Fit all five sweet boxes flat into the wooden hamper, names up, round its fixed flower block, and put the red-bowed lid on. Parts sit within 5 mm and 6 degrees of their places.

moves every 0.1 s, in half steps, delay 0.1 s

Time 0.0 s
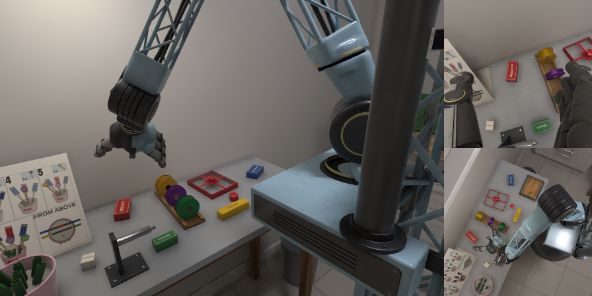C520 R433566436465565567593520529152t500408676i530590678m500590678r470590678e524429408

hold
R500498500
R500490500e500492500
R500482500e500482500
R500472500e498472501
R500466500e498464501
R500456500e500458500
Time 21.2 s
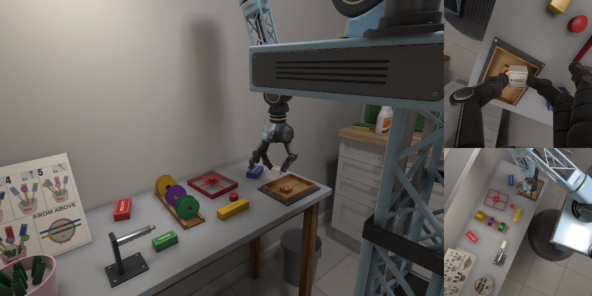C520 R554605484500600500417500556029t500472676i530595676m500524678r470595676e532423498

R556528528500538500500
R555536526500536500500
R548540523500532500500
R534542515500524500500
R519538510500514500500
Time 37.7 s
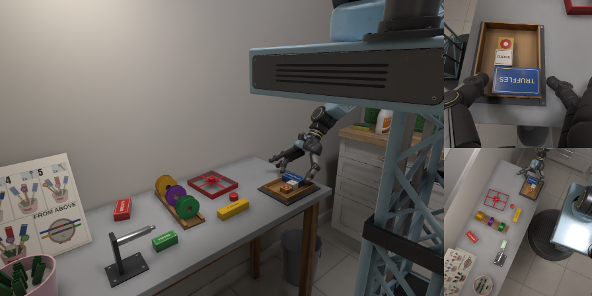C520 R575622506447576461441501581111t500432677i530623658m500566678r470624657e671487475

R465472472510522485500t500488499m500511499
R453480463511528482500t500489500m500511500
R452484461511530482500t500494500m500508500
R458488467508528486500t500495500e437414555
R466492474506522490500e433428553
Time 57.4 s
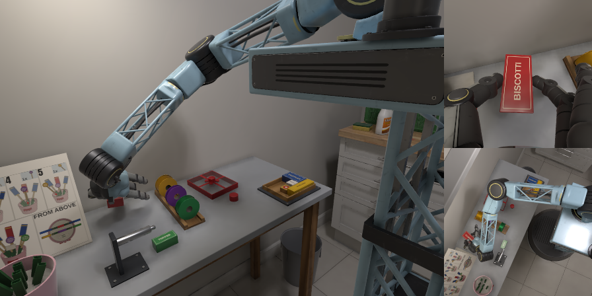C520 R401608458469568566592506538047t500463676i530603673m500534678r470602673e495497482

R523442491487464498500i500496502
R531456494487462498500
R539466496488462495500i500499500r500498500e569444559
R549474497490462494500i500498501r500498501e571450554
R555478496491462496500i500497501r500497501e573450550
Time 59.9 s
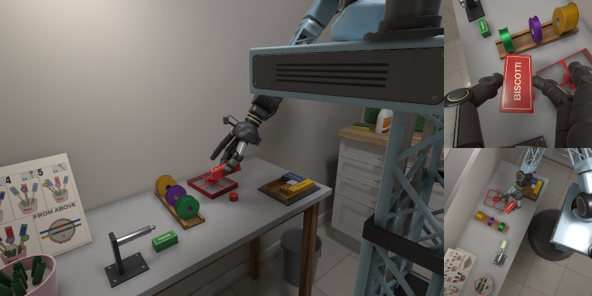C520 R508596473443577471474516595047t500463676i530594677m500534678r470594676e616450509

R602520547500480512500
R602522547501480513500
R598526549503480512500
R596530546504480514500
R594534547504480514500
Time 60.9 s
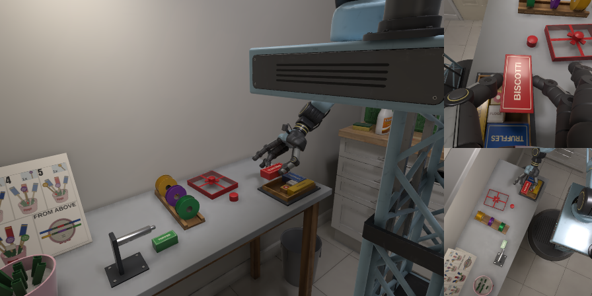C520 R555613496438564455442501581047t500463676i530594677m500534678r470594676e656476490

R506526503
hold
hold
hold
hold
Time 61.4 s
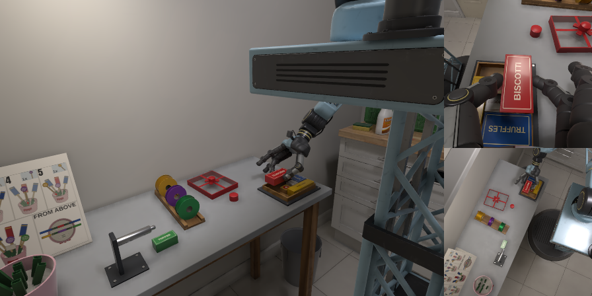C520 R557617496438564454441500581047t500463676i530594677m500534678r470594676e655479490

R497500502502502499500
R495502503504502500500
R495504503503502501500
R498506501
hold
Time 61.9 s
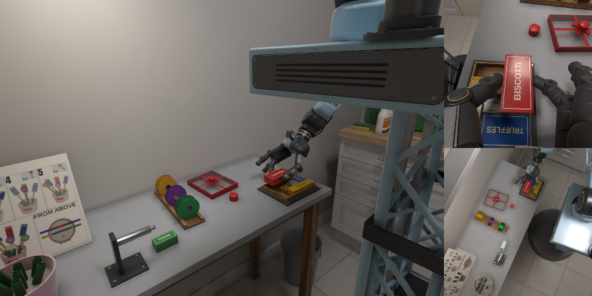C520 R556618497438565456442499581047t500463676i530594677m500534678r470594676e655479490

hold
hold
R500502500
R500506500
R500508500
R502510499
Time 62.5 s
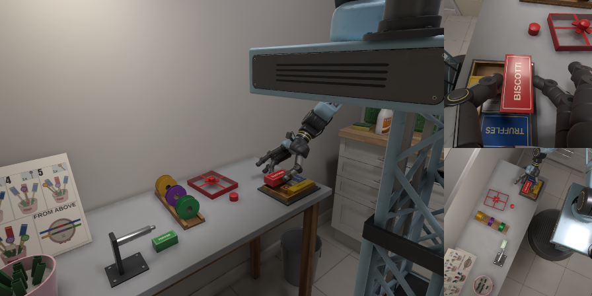C520 R556619497437565456442499582047t500463676i530594677m500534678r470594676e655480490

R503510498
R503510498
R502510499
R500512500
R498512501
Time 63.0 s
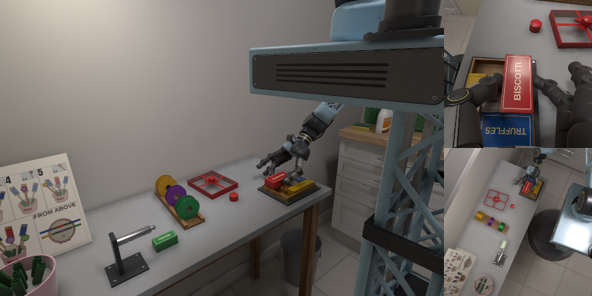C520 R557622497437565456442499582047t500463676i530594677m500534678r470594676e655483490

R497510502
R498506501
hold
R500500500
hold
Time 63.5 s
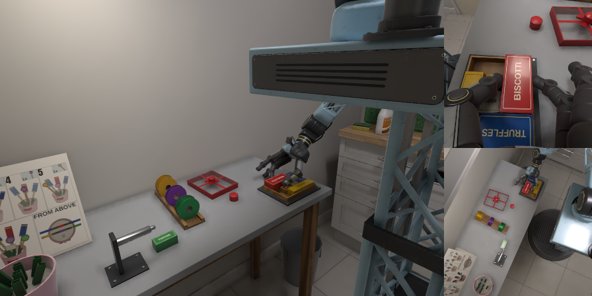C520 R556624497437565456442499582047t500463676i530594677m500534678r470594676e655485490

Rt500507499m500489497
Rt500503500m500495499
Rt500499500m500501500
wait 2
Rt500499500m500501500
Rt500498500m500502500
Rt500494500i500506497m500506500r500506498
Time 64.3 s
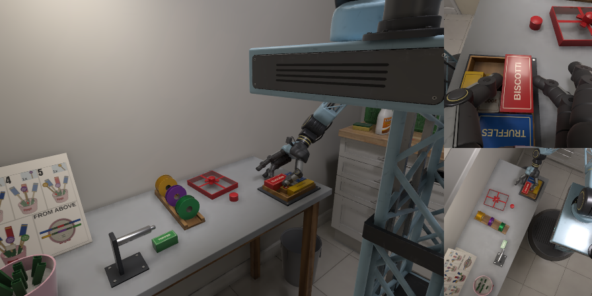C520 R556624497438565456442499582051t500461676i530594677m500536678r470594676e655484490

Ri500517491m500507500r500518491
Ri500519489m500505500r500520489
Ri500516490r500516490
Ri500513490r500511492
Ri500511491r500507494
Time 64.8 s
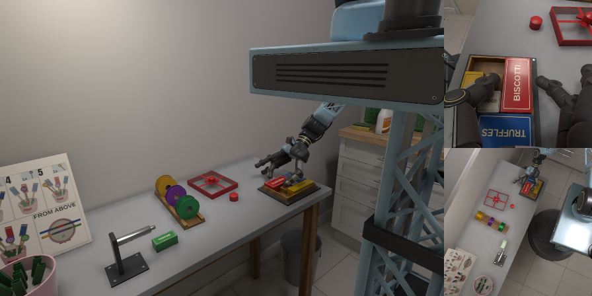C520 R556624497437565456442499582063t500456676i530615665m500542678r470616665e655484490

Rr500505495
Rr500505496
Ri500502498
Rr500508493
Rt500501500m500499500r500505496
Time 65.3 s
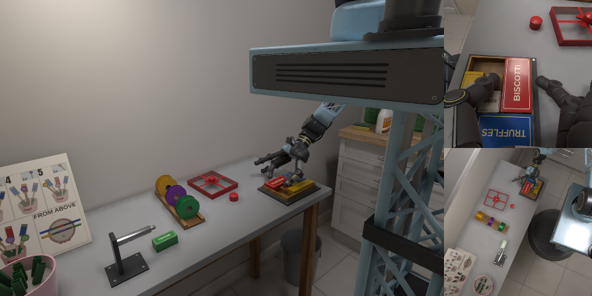C520 R556624497437565456442499582063t500456676i530624657m500542678r470621660e655484490

R499486498t500504500m500496500
R499466498t500503500i500499501r500499500
R491452477496496498500t500501500i500501500m500499500r500500499
R480450447491490496500t500502500m500499500r500501499
R473450421485486495500t500503499i500499501m500495499r500501500
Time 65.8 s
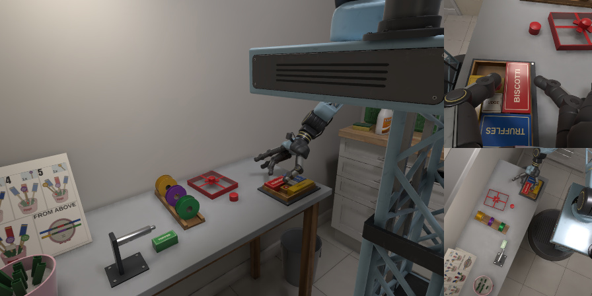C520 R555617494439565454441501581058t500458676i530625657m500539678r470623657e653476492

R471452410482484492500t500501500i500499500m500499500r500501500
R472452405481482490500
R474454404482480489500t500500501i500501499e449456532
R476454403484480488500t500501500
R479456401483478487500
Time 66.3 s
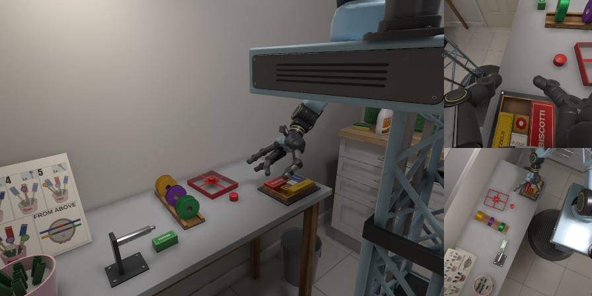C520 R548604470452561437430517570055t500459676i530624657m500538678r470625657e641464500

R479456401485476483500
R478456402489474481500
R479458401492472479500e386452539
R480462403496472477500e395466531
R477466409500470477500e395476526
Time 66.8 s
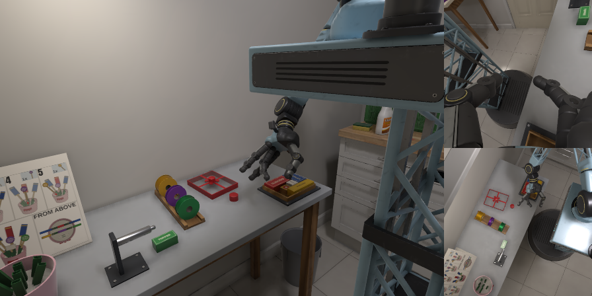C520 R544593444477560423422535551055t500460676i530625657m500538678r470625657e615452510

R472472419507470477500e387478524
R465482432513472479500e373478521
R456490445519474482500e356472515
R450498458523478484500e351474506
R440502468526484489500e354474495
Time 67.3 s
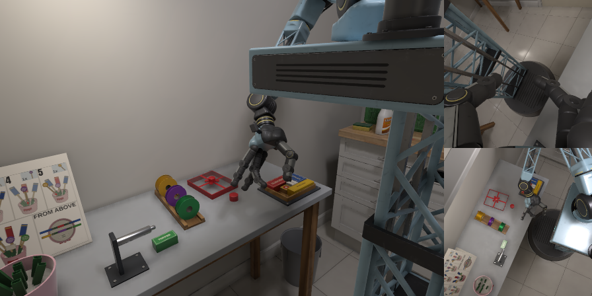C520 R536588425508570429419546536055t500460676i530625657m500538678r470625657e581446514

R432506475528488493500e357474486
R418510483532492495500e357476477
R403512485534496499500e359480469
R395514487533500501500e375486469
R392514489533504504500e394500469
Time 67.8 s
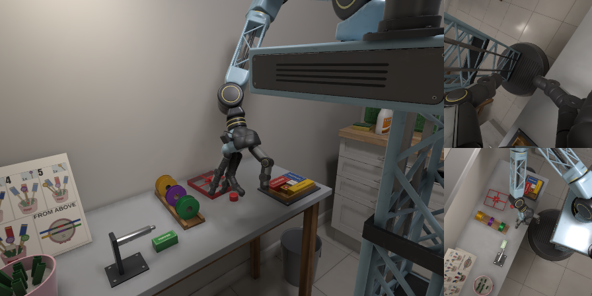C520 R515591421518585451419541541055t500460676i530625657m500538678r470625657e545441509

R395514494532508507500e401496465
R395512494528512509500e389476449
R394512492527514510500e385468437
R390512495527516510500e393474435
R393514495525518511500e403486436
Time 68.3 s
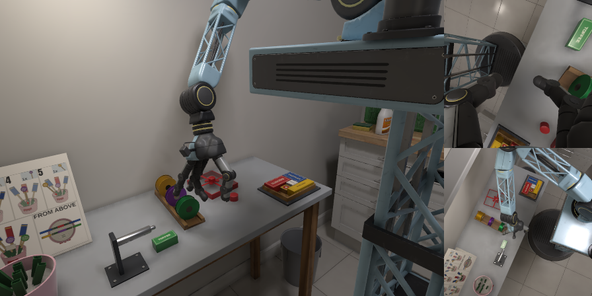C520 R490595420511595471421526555055t500460676i530625657m500538678r470625657e523439499

R394518497523522512500e413498442
R395526494523524512500e421518449
R400534496524526509500e427536454
R422552497522524506500
R447566501517522502500
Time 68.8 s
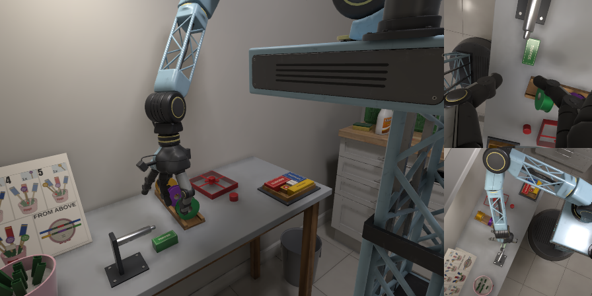C520 R460602418499600493433505574055t500460676i530625657m500538678r470625657e497444483

R478564501511516498500
R500548504507508496500
R509526504
hold
hold
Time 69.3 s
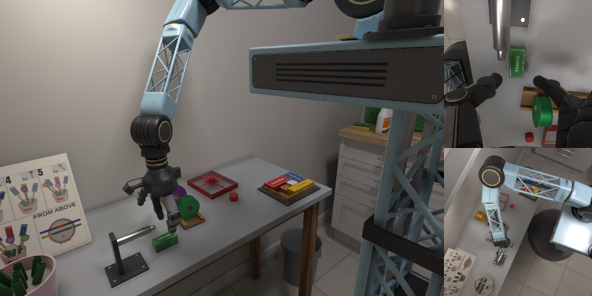C520 R456614419501600500440500580055t500460676i530625657m500538678r470625657e491453479

R501500502
hold
hold
R503522501500502500500t500503500m500497500
R505542501t500505500m500495500
R505552501
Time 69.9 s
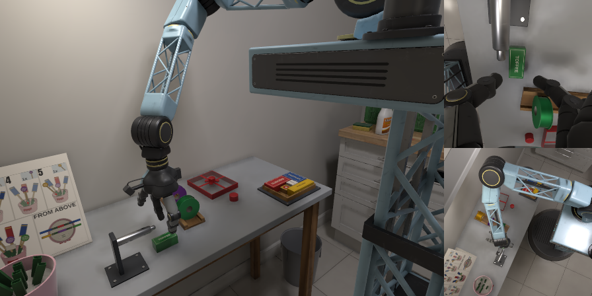C520 R456617419500600500441500581052t500461676i530625657m500537678r470625657e490457479

R501546502i500499501m500496499r500499500
R502536499t500501500i500500501m500499500r500500499
R500522500t500502500m500498500r500500499
R501510502t500504499i500496503m500494499r500501499
Rt500501500i500499500m500499500r500505496
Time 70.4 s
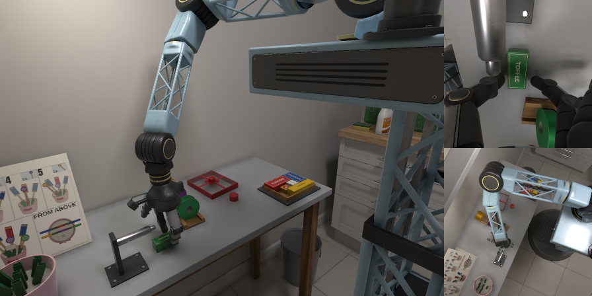C520 R456626419501600500441500581044t500465676i530624658m500532678r470620661e489464479

Ri500503497m500501500
Ri500503497m500503501
Rt500501500i500505495m500499500
R500500500t500505500m500495500
R499500498t500508500m500491500
